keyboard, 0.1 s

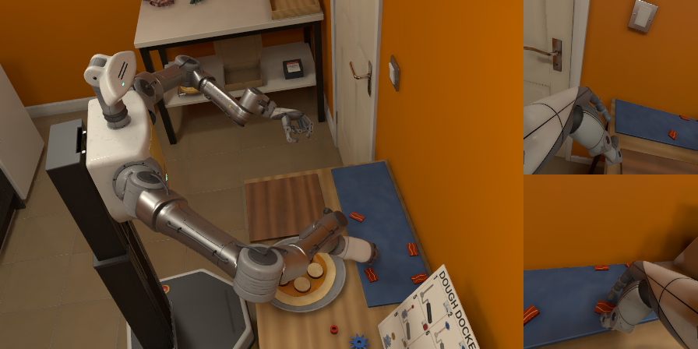R 168 1294 941, 22 87 45, 92 -3 -40, 15, tips 15 27 134, 17 70 136, 7 47 80, -11 44 71. L 6 1197 1380, 32 65 -69, -91 0 -42, 17, tips 16 -27 123, 18 -74 124, 7 -47 80, -11 -43 71. Base. Camera 1330, -8 70 71, 99 12 0

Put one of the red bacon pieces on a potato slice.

R> x8 thumb -1 -2 -1 index 0 -3 0 L> x1
